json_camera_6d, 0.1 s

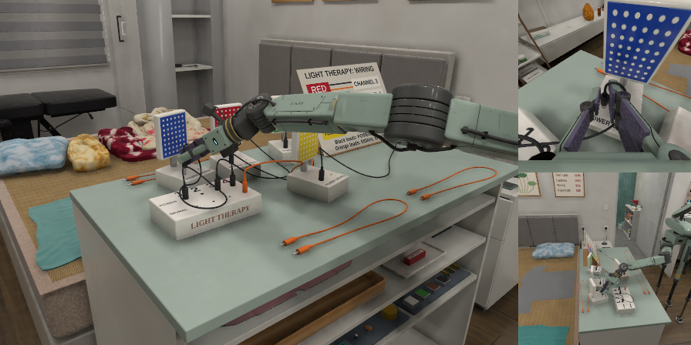R -186 -41 1036, -81 38 45, 32 -36 88, 13. Base. Camera 1272, 1 -93 -36
{"arm": {"position": [-0.186, -0.041, 1.036], "rotation": [-0.492, -0.854, -0.168, 0.323, -0.358, 0.876], "gripper": 0.013}, "base": [0.000, 0.000, 0.000]}

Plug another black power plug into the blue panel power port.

{"arm": {"position": [-0.184, -0.031, 1.039], "rotation": [-0.504, -0.849, -0.161, 0.321, -0.357, 0.877], "gripper": 0.000}, "base": [0.000, 0.000, 0.000]}
